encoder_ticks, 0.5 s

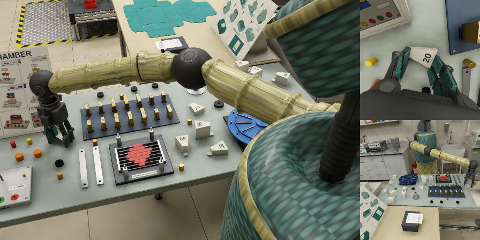R joints 93 -12 69 44 108 77 -78, 879 274 27, 0 0 -100, -75 -66 0, 52. Torso joints 649. Base. Camera -159 391 899, 66 -39 -64, -51 -86 -1
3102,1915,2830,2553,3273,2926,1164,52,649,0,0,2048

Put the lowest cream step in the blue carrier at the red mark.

3146,1940,2829,2607,3297,2934,1194,42,648,0,0,2048
